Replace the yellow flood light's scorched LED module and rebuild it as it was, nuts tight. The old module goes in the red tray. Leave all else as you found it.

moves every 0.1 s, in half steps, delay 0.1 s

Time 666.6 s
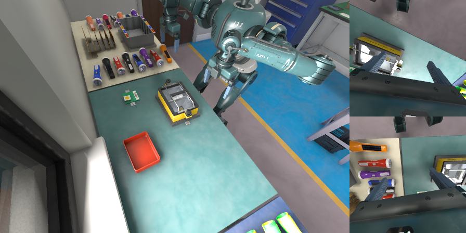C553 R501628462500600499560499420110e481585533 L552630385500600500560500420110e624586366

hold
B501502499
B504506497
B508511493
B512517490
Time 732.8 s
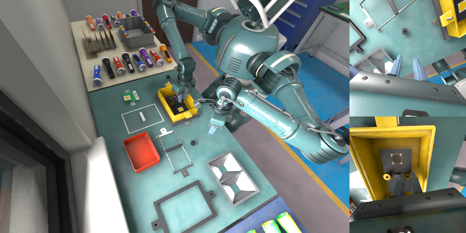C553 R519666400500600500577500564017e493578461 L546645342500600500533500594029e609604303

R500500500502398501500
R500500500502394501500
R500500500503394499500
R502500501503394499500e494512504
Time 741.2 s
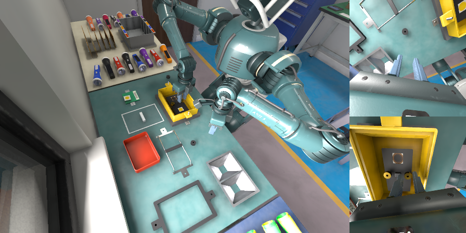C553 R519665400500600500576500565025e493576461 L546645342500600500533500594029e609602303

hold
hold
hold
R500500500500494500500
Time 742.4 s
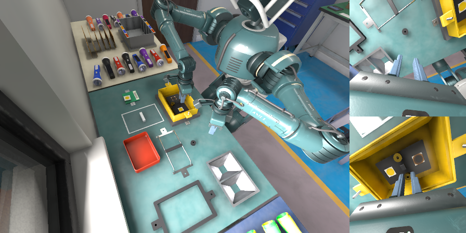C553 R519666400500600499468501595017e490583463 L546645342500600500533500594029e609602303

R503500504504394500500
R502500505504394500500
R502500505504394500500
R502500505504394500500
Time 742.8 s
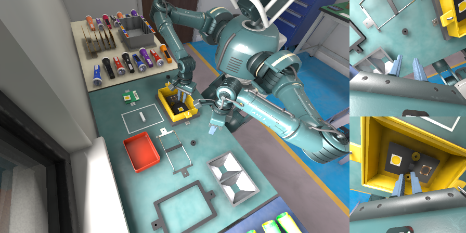C553 R519666400500600498410501545017e489586464 L546645342500600500533500594029e609602303

R502500505504396502500e499508497
R502500505504396502500
R500500504504394502500
R500500504504394502500
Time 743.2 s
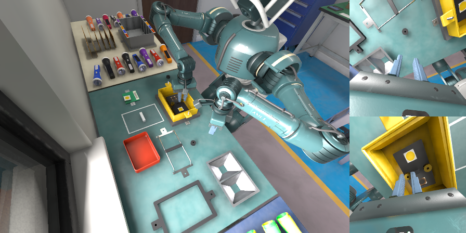C553 R519666400501600498405501469017e488589465 L546645342500600500533500594029e609602303

R500500504503394504500
R498500504503396504500e501500498
R498500504501396503500
R499500502501394503500
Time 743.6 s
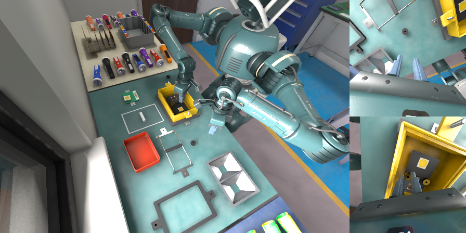C553 R520666400501600500455500411017e487592465 L546645342500600500533500594029e609603303

R499500502501394503500
R497500501502394501500
R497500501500396500500
R498500499500396500500e499502502
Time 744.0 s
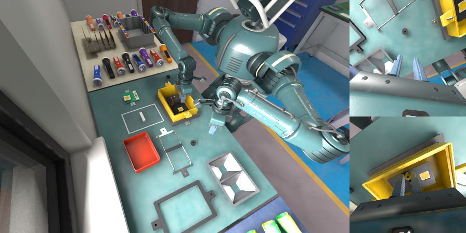C553 R519665400500600500531500405017e487594465 L546645342500600500533500594029e609603303

R500500500502394501500
R500500500503394499500
R500500500503394499500
R500500500502394501500
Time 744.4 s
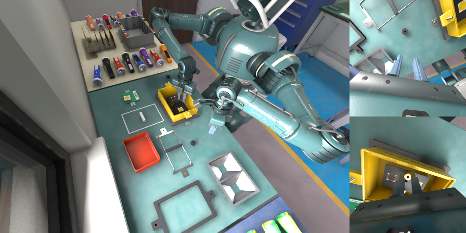C553 R519665400500600499589499455017e487595466 L546645342500600500533500594029e609603303

R503500499502396501500
R503500499502402501500e500502496
R503500499502438501500
R503500499500476500500
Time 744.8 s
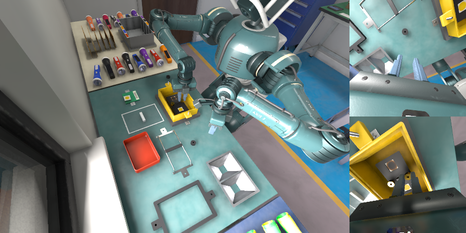C553 R519665400500600500597500525017e486597466 L546644342500600500533500594029e609602303

hold
hold
R503500499500502500510
R503500499500502500509
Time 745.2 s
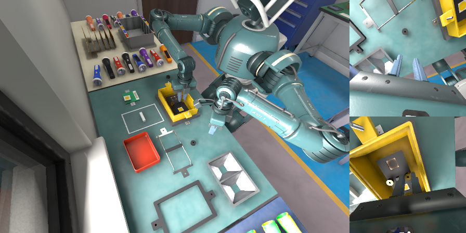C553 R519665400500600500596500529017e486597466 L546645342500600500533500594029e609602303

hold
hold
R500500500500508500500
R500500500500544500500
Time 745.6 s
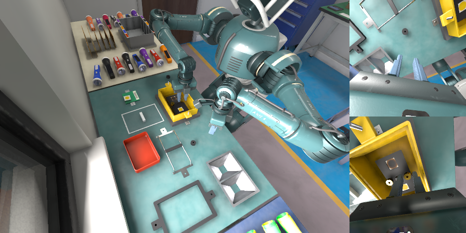C553 R519665400500600500596500528026e486597466 L546645342500600500533500594029e609602303

R500498500499582502500
R500498500499600502500e504488497
R500498500500604500500
R500498500500606500500
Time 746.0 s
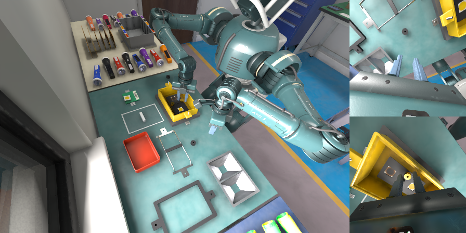C553 R519665400500600500595500470026e486596465 L546645342500600500533500594029e609602303

R500498500500606500500
R500500500497606501500e503488499
R500500500497606501500
R500500500500606500500
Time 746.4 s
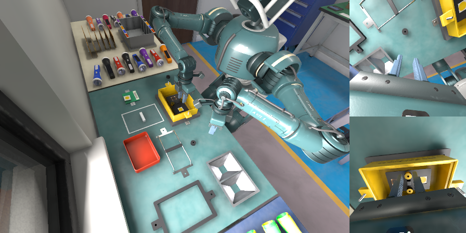C553 R519665400500600499546500411026e487594465 L546645342500600500533500594029e609603303

R500502500500604500500
R500500500500604500500e504486497
R500500500497606501500
R500500500497606501500
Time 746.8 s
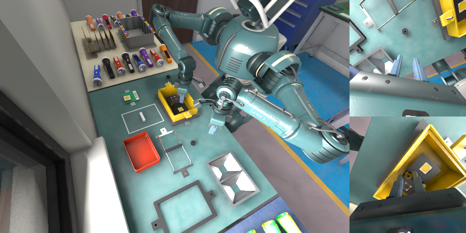C553 R519665400500600500470500405026e487592465 L546645342500600500533500594029e609603303

R500500500500606500500
R500498500500606500500
R500500500499606502500e504486497
R500500500499604502500
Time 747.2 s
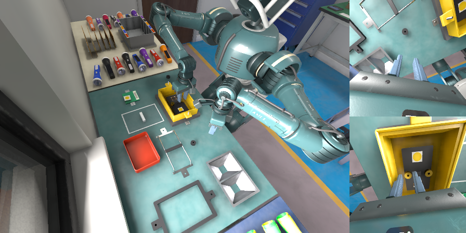C553 R519665400500600500411500454026e488590464 L546645342500600500533500594029e609603303

R500500500498604499500
R500500500498606499500e505484498
R500500500500606500500
R498500499499606502500
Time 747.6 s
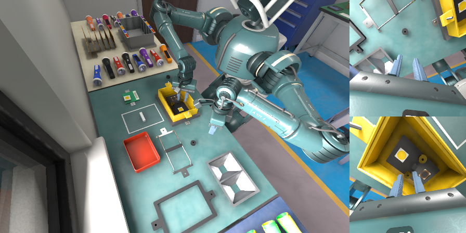C553 R519665400500600500405500530026e489587464 L546645342500600500533500594029e609603303

R498500499499606502500
R500500500500604500500
R500500500500604500500e508480497
R500500500497606501500
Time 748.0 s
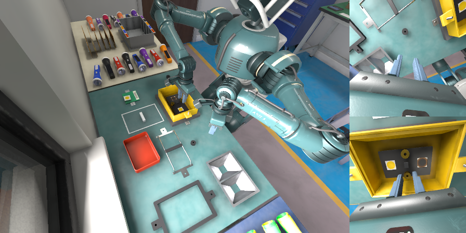C553 R519665400500600500453500588026e490584463 L546645342500600500533500594029e609602303

R500500500499606502500
R500500500500606500500
R500500500500606500500
R500500500497604501500
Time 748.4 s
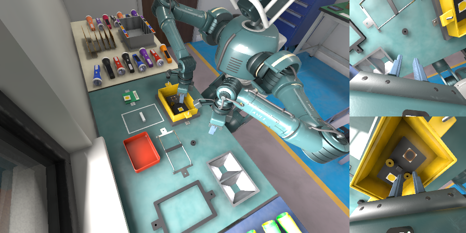C553 R519665400500600500530500595026e492580462 L546645342500600500533500594029e609603303

R500498500497598501500
R499500502500562500500e509482495
hold
R500500500500504500500
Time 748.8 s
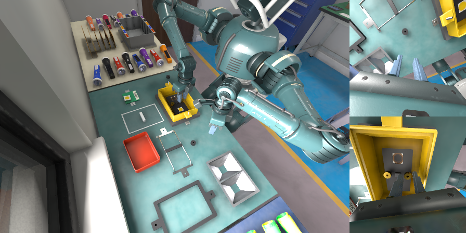C553 R519665400500600500576500565026e494576461 L546645342500600500533500594029e609603303

hold
hold
R501502498
R501504498500498500474
hold
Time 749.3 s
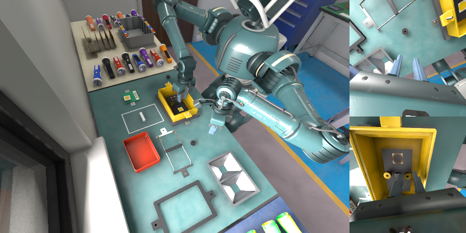C553 R519665400500600500577500564026e494575461 L546645342500600500533500594029e609603303

R500502500
hold
R500502500500494500500
R500502500501458498500
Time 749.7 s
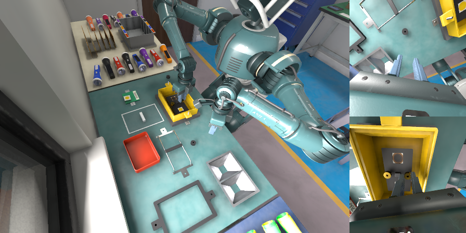C553 R519665400500600500576500565018e494576461 L546645342500600500533500594029e609603303

R502502501501418498500
R502502501503398499500
R502502501502392501500
R502502501501392498500
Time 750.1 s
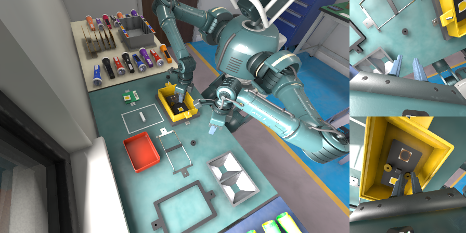C553 R519665400500600500536500593018e492579462 L546645342500600500533500594029e609603303

R502502501501394498500
R502502501503394499500
R501502503503392499500e495514502
R502502501503392499500
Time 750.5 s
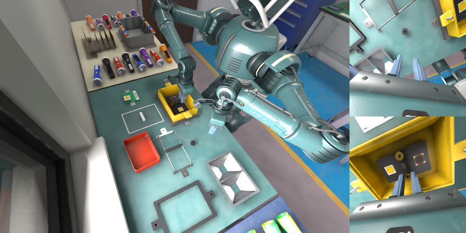C553 R519665400500600499460501592018e490583463 L546645342500600500533500594029e609603303

R502502501503394499500
R501502503502394501500
R501502503502394501500
R501502503503392499500
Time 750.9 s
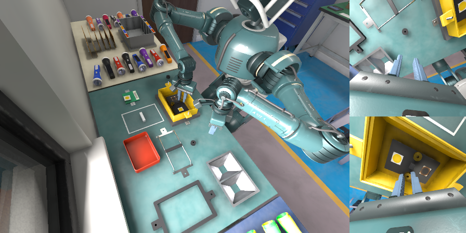C553 R519665400500600499407500536018e489587464 L546645342500600500533500594029e609603303

R501502503503392499500e498510499
R501502503502394501500
R501502503502394501500
R501502503501394498500
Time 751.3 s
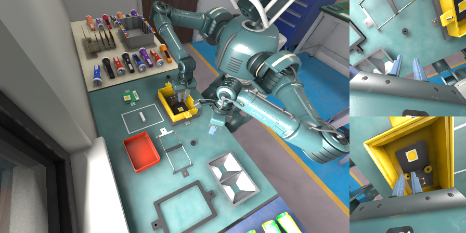C553 R519665400500600500408500460018e488589464 L546645342500600500533500594029e609603303

R501502503501394498500
R501502503503392499500
R501502503503392499500e499508497
R501502503503394499500
